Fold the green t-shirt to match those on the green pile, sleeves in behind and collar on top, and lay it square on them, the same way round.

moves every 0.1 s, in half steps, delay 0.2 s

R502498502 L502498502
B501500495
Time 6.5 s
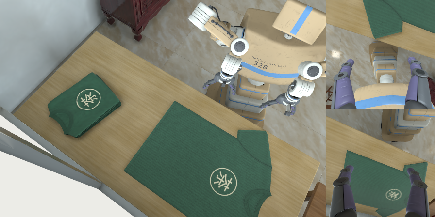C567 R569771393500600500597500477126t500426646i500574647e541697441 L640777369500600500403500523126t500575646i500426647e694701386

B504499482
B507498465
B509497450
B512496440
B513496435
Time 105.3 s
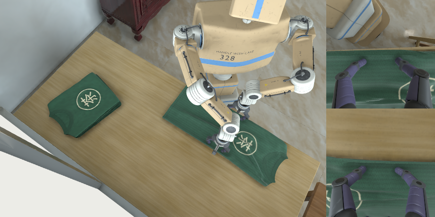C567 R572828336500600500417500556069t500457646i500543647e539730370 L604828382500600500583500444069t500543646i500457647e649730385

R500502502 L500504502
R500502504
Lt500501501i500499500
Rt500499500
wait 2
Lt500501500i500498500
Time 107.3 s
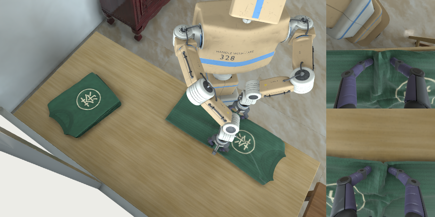C567 R573828336500600500417500556043t500468645i500528646e539730370 L604828382500600500583500444042t500532645i500473645e649731385

Ri500508501 Li500490501
Rt500498501i500503501 Lt500502500i500496501
Rt500506499i500492499 Lt500495499i500507500
Rt500513498i500480497 Lt500489498i500517498
Rt500520495i500470492 Lt500483497i500525495
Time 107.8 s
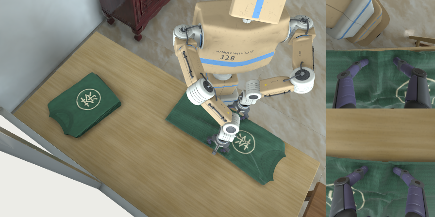C567 R573828336500600500417500556060t500461646i500538646e539730370 L604828382500600500583500444059t500538646i500463646e649731385

Rt500518496i500476494 L502502502t500484497i500523494
Rt500511499i500488498 Lt500490499i500513498
Ri500498502 Li500504500
Rt500499502i500504503 Lt500501501i500496502
Rt500492502i500512504 Lt500507502i500488503
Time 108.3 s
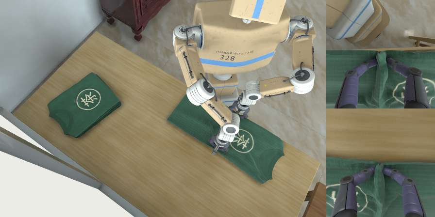C567 R573829336500600500417500556012t500482642i500511641e539730370 L604829382500600500583500444016t500520643i500487641e649731385

Rt500487502i500518504 Lt500511502i500483504
Rt500487502i500517503 Lt500511502i500484503
R500500502t500489502i500515502 Lt500510502i500486502
Rt500492501i500512501 Lt500508502i500489502
Rt500494501i500510501 Li500491502
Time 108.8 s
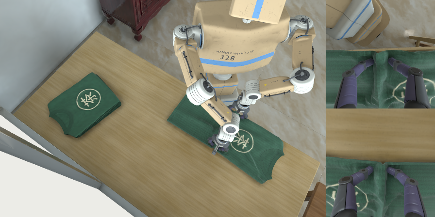C567 R572828336500600500417500556035t500472645i500524645e539730370 L604829382500600500583500444036t500527645i500475645e649731385

Rt500497501i500505501 Lt500503501i500495501
Rt500507499i500490499 Lt500494499i500508499
Rt500517496i500476494 Lt500486496i500520495
Rt500525492i500464487 Lt500479493i500530490
Rt500520493i500472489 Lt500484496i500523493
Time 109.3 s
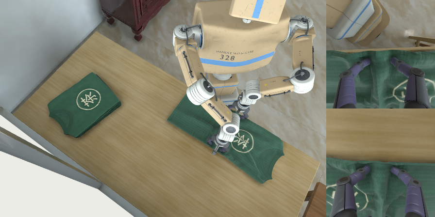C567 R572828336500600500417500556048t500468646i500532646e539730370 L604828382500600500583500444047t500532646i500468646e649731385

Rt500509499i500489498 Lt500493500i500508499
Rt500504501i500497502 Lt500498502i500500503
Rt500500502i500501503 Lt500501502i500497503
Rt500493502i500510504 Lt500507502i500490503
Rt500488502i500517504 Lt500512502i500485503
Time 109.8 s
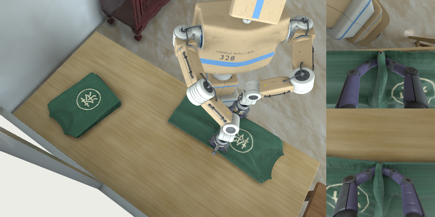C567 R572829336500600500417500556006t500486643i500509641e539730370 L604829382500600500583500444009t500515643i500490642e649731385

Rt500487502i500517503 Lt500512502i500485503
Rt500489502i500515502 Lt500511502i500487502
Rt500492502i500512502 Lt500509502i500489502
Rt500494502i500510502 Lt500507502i500491502
Rt500499501i500503501 Lt500502502i500497502
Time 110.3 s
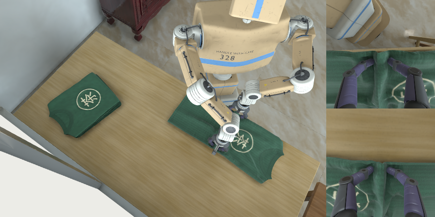C567 R572828336500600500417500556033t500474645i500523645e539730370 L604829382500600500583500444032t500525645i500476645e649731385

Rt500506499i500491499 Lt500494499i500509498
Rt500516495i500477493 Lt500485495i500522493
Rt500523491i500467486 Lt500478492i500531488
Rt500517494i500476490 Lt500485495i500520493
Rt500506499i500492499 Lt500495500i500506500
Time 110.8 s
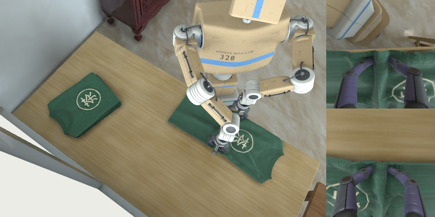C567 R572828336500600500417500556026t500478645i500520645e539730370 L604829382500600500583500444026t500523645i500480644e649731385

Rt500504501i500496501 Lt500498501i500504500
Rt500499502i500502503 Lt500502502i500498502
Rt500493503i500511504 Lt500507503i500490503
Rt500491503i500513504 Lt500509503i500487504
Rt500490502i500513503 Lt500510503i500487503
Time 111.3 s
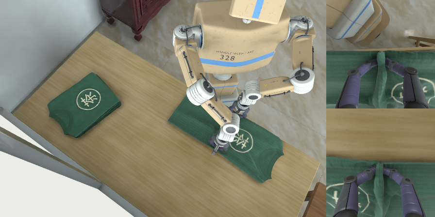C567 R572829336500600500417500556007t500486644i500509643e539730370 L604829382500600500583500444008t500514643i500490643e649731385

Rt500491502i500511503 Lt500509502i500489502
Rt500492502i500510502 Lt500508502i500491502
Lt500507502i500493502
Rt500501500i500499500 Lt500499500i500501500
Rt500508498i500488497 Lt500491498i500513497
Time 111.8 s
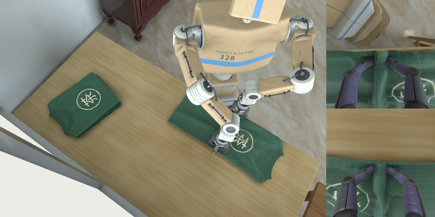C567 R572828336500600500417500556028t500477646i500522646e539730370 L604828382500600500583500444028t500522645i500477646e649731385

Rt500514495i500479493 Lt500484495i500522492
Rt500516494i500476491 Lt500484494i500524491
Rt500510497i500486495 Lt500491497i500513495
Rt500505499i500494499 Lt500495499i500507498
Rt500503500i500498500 Lt500497500i500504500
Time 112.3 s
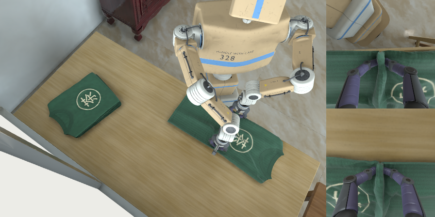C567 R572829335500600500417500556006t500486643i500509642e539730370 L604829382500600500583500444006t500513643i500490642e649731385

Rt500495503i500507504 Lt500506503i500494504
Rt500499501i500501502 Lt500501501i500499501
Rt500503499i500495499 Lt500497499i500506498
Rt500509497i500486495 Lt500492497i500512495
Li500512495
Rt500510496i500487494 Lt500491497i500513495
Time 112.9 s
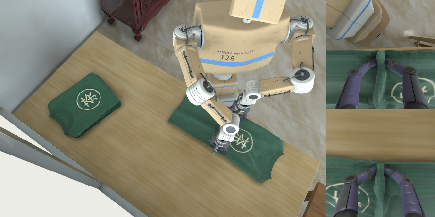C567 R572828336500600500417500556009t500485645i500511645e539730370 L604829382500600500583500444009t500514644i500489645e649731385

Rt500517492i500477487 Lt500484493i500523488
Rt500521490i500472484 Lt500480490i500528484
hold
Ri500473484
Ri500472483
Li500528484
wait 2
R500494504 L500494502
R498488502 L500488502
R498482500 L502482502e500480500
R498474500 L502476502e500478498
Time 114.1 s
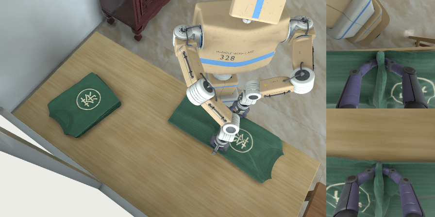C567 R573828336500600500417500556004t500487644i500508644e539730370 L604828382500600500583500444004t500512644i500491644e649731385

R498466500 L500468502
R498464500 L500464502t500480490
R498462500 L502464502
R498462500 L500462502
R496462500 L500462502
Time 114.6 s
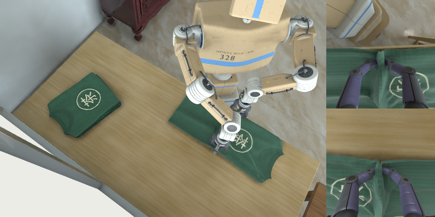C567 R572822335500600500417500556004t500487644i500508644e538725370 L604822382500600500583500444004t500511644i500491644e650725385

R496460500 L500460502i500529483
R498460500 L500462500
R500462502 L500462500
R500462502 L500462500
R498462500 L500462502
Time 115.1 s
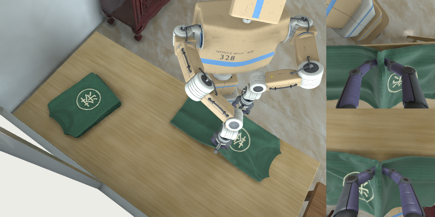C567 R571812334500600500417500556004t500487644i500508644e536719370 L604812382500600500583500444004t500511644i500491644e651719386

R498460500 L500462502
R498462500 L500462500
R498462502 L498462500e500466510
R498460502 L498462500e498458514
R498460502 L500462502e500462514
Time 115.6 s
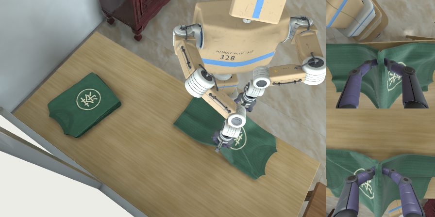C567 R571802333500600500417500556004t500487644i500508644e536713372 L604802382500600500583500444004t500511644i500491644e652712387

R498462500 L500462502
R498464502 L500462500
R500462500 L500460500
R500462502 L500462500
R498462502 L500464500e500472512
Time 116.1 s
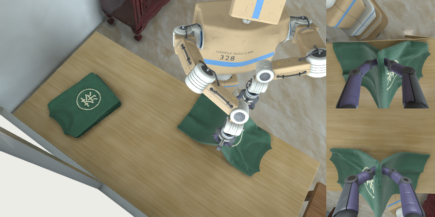C567 R570793333500600500417500556004t500487644i500508644e536707373 L603793381500600500583500444004t500511644i500491644e652703390

R498466502 L500468500e500470514
R500472502 L498472502e498474514
R500480502 L500478502
R498484502 L500484502
R500490504
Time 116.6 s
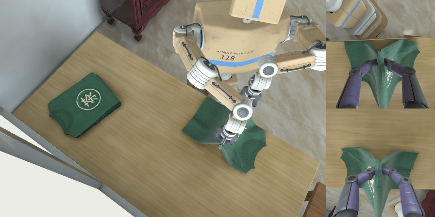C567 R570784332500600500417500556004t500487644i500508644e537703376 L603784381500600500583500444004t500511644i500491644e652696394

hold
L502496502
hold
hold
L500498504
